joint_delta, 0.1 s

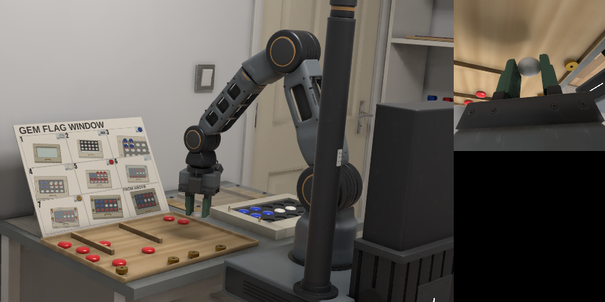R joints -11 16 124 1 40 67, 419 70 82, -1 1 -100, -84 -54 0, 31. Torso joints 471. Base. Camera -876 1196 561, 72 -67 -18, -67 -74 7

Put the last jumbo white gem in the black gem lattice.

R598498505490493434495 B500500500
